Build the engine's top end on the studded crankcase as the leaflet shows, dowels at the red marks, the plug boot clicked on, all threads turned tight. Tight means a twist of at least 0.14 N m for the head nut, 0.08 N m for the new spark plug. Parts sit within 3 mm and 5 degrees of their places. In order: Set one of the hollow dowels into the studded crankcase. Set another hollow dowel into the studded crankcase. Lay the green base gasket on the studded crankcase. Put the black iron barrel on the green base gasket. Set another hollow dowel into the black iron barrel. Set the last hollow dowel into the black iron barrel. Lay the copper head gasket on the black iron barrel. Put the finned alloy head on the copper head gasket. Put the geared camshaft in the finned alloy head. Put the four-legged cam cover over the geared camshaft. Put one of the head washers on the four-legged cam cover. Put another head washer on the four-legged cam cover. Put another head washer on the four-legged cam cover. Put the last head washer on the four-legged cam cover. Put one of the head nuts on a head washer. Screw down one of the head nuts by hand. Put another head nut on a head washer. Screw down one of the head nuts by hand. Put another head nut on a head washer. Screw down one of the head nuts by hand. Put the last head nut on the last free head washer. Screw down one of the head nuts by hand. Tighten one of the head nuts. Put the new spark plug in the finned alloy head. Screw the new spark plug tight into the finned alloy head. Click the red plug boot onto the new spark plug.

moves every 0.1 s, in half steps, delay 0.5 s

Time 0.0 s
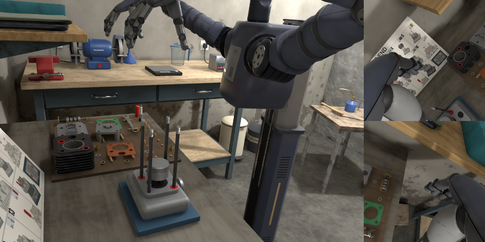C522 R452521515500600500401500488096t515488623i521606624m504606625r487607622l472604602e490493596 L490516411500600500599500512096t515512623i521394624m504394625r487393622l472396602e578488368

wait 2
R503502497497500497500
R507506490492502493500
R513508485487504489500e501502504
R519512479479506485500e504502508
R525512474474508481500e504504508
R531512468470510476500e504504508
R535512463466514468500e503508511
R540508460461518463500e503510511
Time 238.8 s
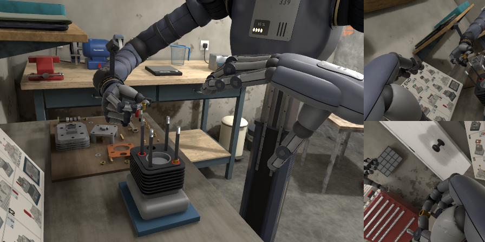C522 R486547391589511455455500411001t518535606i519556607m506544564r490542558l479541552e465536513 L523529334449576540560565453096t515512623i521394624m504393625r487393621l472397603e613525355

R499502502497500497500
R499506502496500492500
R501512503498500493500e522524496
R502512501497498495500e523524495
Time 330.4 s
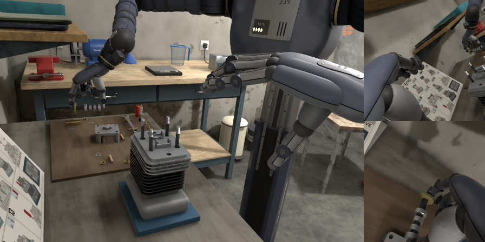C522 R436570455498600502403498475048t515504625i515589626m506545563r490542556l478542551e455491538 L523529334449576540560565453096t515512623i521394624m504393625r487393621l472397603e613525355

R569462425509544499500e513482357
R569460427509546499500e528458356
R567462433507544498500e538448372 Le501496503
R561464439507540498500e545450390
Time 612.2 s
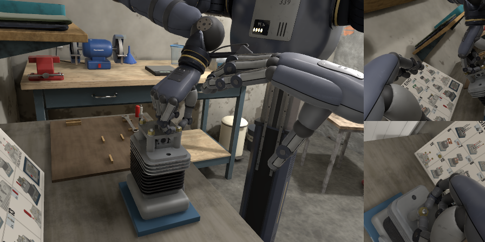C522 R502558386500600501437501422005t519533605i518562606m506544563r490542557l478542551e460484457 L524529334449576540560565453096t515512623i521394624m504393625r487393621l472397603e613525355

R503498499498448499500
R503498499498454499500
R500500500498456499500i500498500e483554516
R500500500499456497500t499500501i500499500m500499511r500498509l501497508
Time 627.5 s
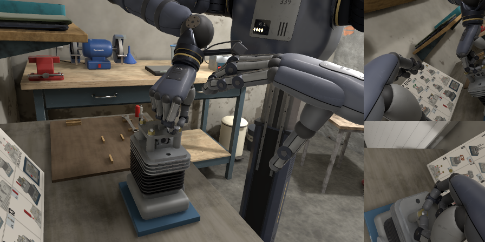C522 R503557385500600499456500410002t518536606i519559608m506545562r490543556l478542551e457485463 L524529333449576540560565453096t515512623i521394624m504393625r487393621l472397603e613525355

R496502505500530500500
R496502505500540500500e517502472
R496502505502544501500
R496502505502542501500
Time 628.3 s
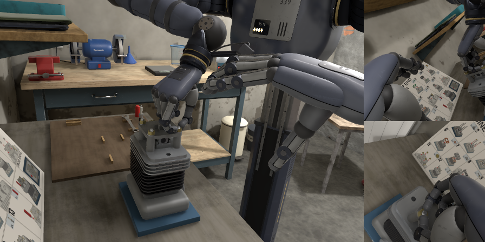C522 R503557386500600499432500427002t518536606i519559608m506545562r490543556l478542551e460487457 L524529333449576540560565453096t515512623i521394624m504393625r487393621l472397603e613525355

R496502505500502500500
R497502503500504500500
R497502503500510500500
R498502506500516500500
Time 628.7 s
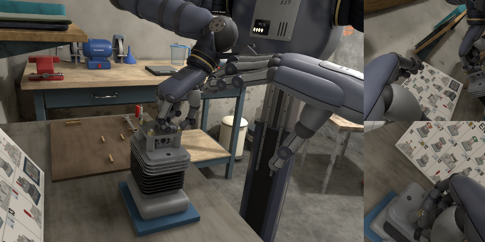C522 R503557386500600500418500443002t518535606i519559608m506545562r490543556l478542551e464489452 L524529333449576540560565453096t515512623i521394624m504393625r487393621l472397603e613525355

R499502504503528499500
R499502504503540499500
R498502506500544500500e522512476
R500502506500544500500
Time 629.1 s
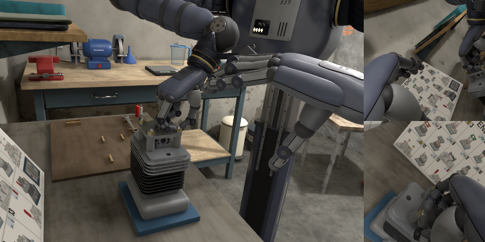C522 R503557386500600500417500444002t518535606i518559608m506545562r490543556l478542551e464489451 L524529333449576540560565453096t515512623i521394624m504393625r487393621l472397603e613525355

R501502504500536500500
R499504504500524500500
R498504506500514500500
hold
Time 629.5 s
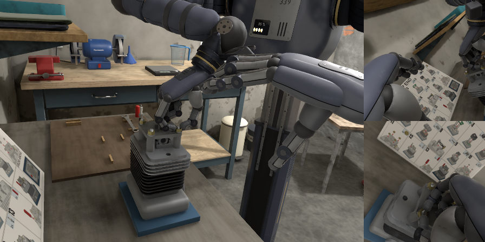C522 R503557386500600500408500462002t518535606i518559608m506545562r490543556l478542551e467491448 L524529333449576540560565453096t515512623i521394624m504393625r487393621l472397603e613525355

hold
hold
hold
hold
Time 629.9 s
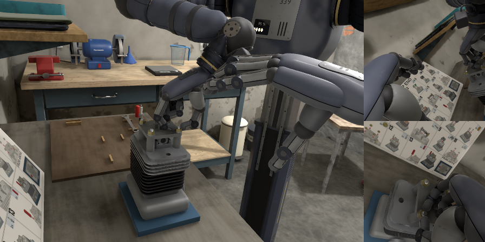C522 R503557386500600500401500485002t516535606i519559608m506545562r490543556l478542551e471493444 L524529333449576540560565453096t515512623i521394624m504393625r487393621l472397603e613525355

hold
hold
Rt504515491i502486491
Rt502507497i501494497
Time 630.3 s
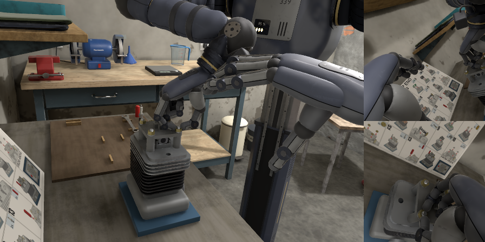C522 R503557386499600500401499487002t516535606i519558608m506545562r490543556l478542551e471494444 L524529333449576540560565453096t515512623i521394624m504393625r487393621l472397603e613525355

R498504506501502498500t499500500i499501500
Rt498498500i498502500
R499504504t499496500i499504500
Rt500495500i499505500
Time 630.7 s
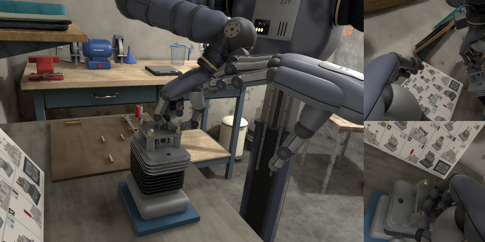C522 R503557386499600500401499487002t516535606i519558608m506545562r490543556l478542551e471494444 L524529333449576540560565453096t515512623i521394624m504393625r487393621l472397603e613525355

Rt500495501i498508501m500499504r500499502l500499501
Rt501497500i498508501m500498507r500498506l500498506
Ri498508501m500498507r500499505l500499504
Ri498507501m500499507r500499506l500499505
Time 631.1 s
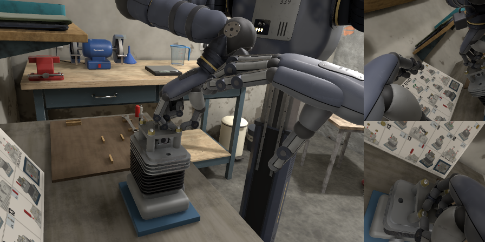C522 R503557386500600500401500487003t516534606i519559607m506545562r490543556l478542551e471494444 L524529333449576540560565453096t515512623i521394624m504393625r487393621l472397603e613525355

Ri497507502m500500505r500499505l501499504
Rr500500502l500500502
Rr500500502l500500502
Ri497506502m500500501
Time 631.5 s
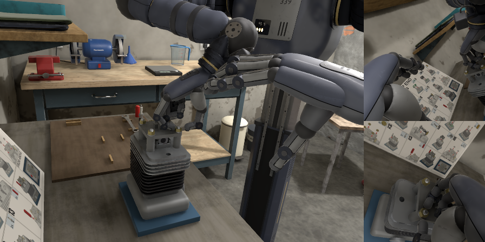C522 R504557386500600500401500487009t516529606i519562607m506544566r490542558l478540553e471494443 L524529333449576540560565453096t515512623i521394624m504393625r487393621l472397603e613525355

hold
Ri497506502
Ri497506502
hold
Ri497506502
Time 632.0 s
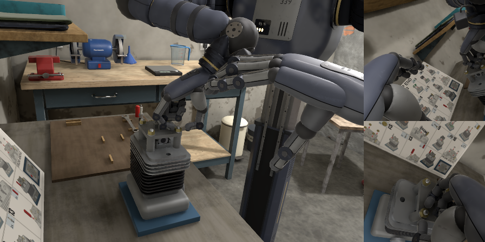C522 R504557385500600500401500487011t517528606i518565607m506543574r490541565l478539559e471494443 L524529333449576540560565453096t515512623i521394624m504393625r487393621l472397603e613525355

hold
Ri497506502
hold
Ri497506502
hold
Ri497506502
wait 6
R491504510501502498500i498504501
R491504510501490498500i498503501
R491506508501476498500
R492506506501456498500e473484527
R492504504501438498500e463472539
R496502501499426497500
R499502497499418497500i499500501
R499502497501416498500i499500500e458480560
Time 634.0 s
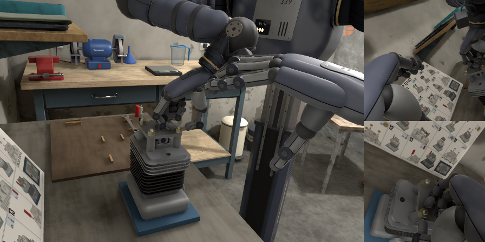C522 R504556386499600500401499483011t517528606i517566608m506543574r490540566l478539559e471493444 L524529333449576540560565453096t515512623i521394624m504393625r487393621l472397603e613525355

R501502498501416498500i499499500
R501502496499420497500i499499500e471482554
R499502497498428499500
R497500497498446499500i499499500
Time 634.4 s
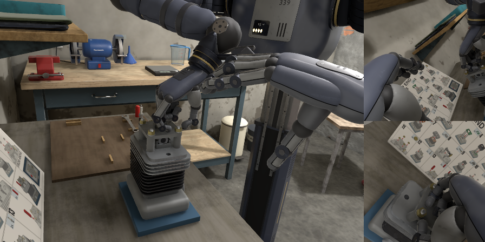C522 R503557386499600500413500450012t517528606i517568608m506543574r490540566l478539559e464489451 L523529334449576540560565453096t515512623i521394624m504393625r487393621l472397603e613525355

R499500497501464498500t500504501i500495500
R501500498500482500500
R500500500498494499500t500504500i500499499
hold
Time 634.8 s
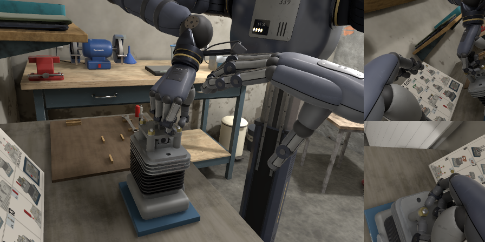C522 R503557386500600500466500406012t517528606i517567608m506543574r490540566l478539559e456484464 L524529334449576540560565453096t515512623i521394624m504393625r487393621l472397603e613525355

Rt500502500i500502500
hold
Rt500499499i500498499
Rt501505496i502491496m500500498r500500498l501500499
